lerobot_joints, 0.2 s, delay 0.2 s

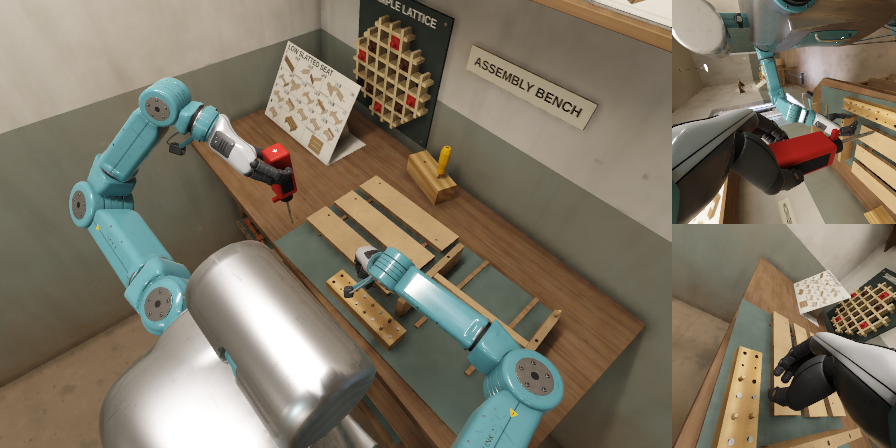R joints 90 6 -87 97 60 -63 40, 436 133 143, 1 0 -100, 56 83 1, 17, tips 15 31 125, 23 63 125, 6 63 126. L joints 126 91 -68 117 137 -76 -80, 354 308 451, 76 -20 -62, 26 97 0, 36, tips 16 -21 124, 23 -72 126, 7 -71 125. Torso joints 312. Base. Camera 22 -173 959, 46 45 -77, 70 -72 0
{"right_j1.pos": 90.4, "right_j2.pos": 5.8, "right_j3.pos": -87.2, "right_j4.pos": 97.4, "right_j5.pos": 60.0, "right_j6.pos": -63.1, "right_j7.pos": 40.4, "right_grip.pos": 17, "right_thumb_x.pos": 14.8, "right_thumb_y.pos": 31.0, "right_thumb_z.pos": 124.6, "right_index_x.pos": 23.5, "right_index_y.pos": 62.6, "right_index_z.pos": 125.4, "right_middle_x.pos": 6.2, "right_middle_y.pos": 62.9, "right_middle_z.pos": 125.7, "left_j1.pos": 125.9, "left_j2.pos": 91.2, "left_j3.pos": -67.7, "left_j4.pos": 117.4, "left_j5.pos": 137.5, "left_j6.pos": -76.1, "left_j7.pos": -79.8, "left_grip.pos": 37, "left_thumb_x.pos": 16.0, "left_thumb_y.pos": -21.3, "left_thumb_z.pos": 123.8, "left_index_x.pos": 23.5, "left_index_y.pos": -72.3, "left_index_z.pos": 125.7, "left_middle_x.pos": 6.6, "left_middle_y.pos": -71.4, "left_middle_z.pos": 125.1, "t1.pos": 311.5, "forward.pos": 0.0, "left.pos": 0.0, "turn_left.pos": 0.0}

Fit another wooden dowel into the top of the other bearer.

{"right_j1.pos": 85.0, "right_j2.pos": 0.6, "right_j3.pos": -90.9, "right_j4.pos": 93.2, "right_j5.pos": 55.5, "right_j6.pos": -59.4, "right_j7.pos": 39.5, "right_grip.pos": 17, "right_thumb_x.pos": 14.8, "right_thumb_y.pos": 30.5, "right_thumb_z.pos": 124.9, "right_index_x.pos": 23.4, "right_index_y.pos": 62.6, "right_index_z.pos": 125.5, "right_middle_x.pos": 6.2, "right_middle_y.pos": 62.6, "right_middle_z.pos": 125.7, "left_j1.pos": 126.0, "left_j2.pos": 91.3, "left_j3.pos": -67.6, "left_j4.pos": 117.5, "left_j5.pos": 137.5, "left_j6.pos": -76.0, "left_j7.pos": -79.7, "left_grip.pos": 21, "left_thumb_x.pos": 19.6, "left_thumb_y.pos": -57.0, "left_thumb_z.pos": 111.1, "left_index_x.pos": 21.4, "left_index_y.pos": -51.9, "left_index_z.pos": 119.9, "left_middle_x.pos": 5.6, "left_middle_y.pos": -52.9, "left_middle_z.pos": 117.9, "t1.pos": 312.2, "forward.pos": 0.0, "left.pos": -0.1, "turn_left.pos": 0.0}
